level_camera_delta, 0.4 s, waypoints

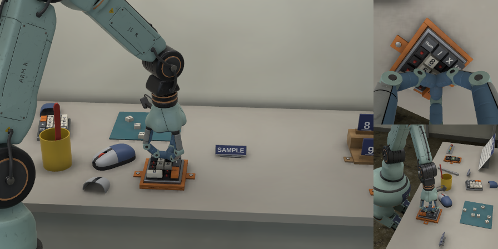R -44 745 1305, 3 100 4, 99 -3 10, 0, tips 0 -5 132, 6 3 132, -5 4 132. Base. Camera 1592, 0 45 89, 100 0 0

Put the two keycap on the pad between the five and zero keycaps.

R448473644542508480527t500485501i512507500m487507501 B500500500
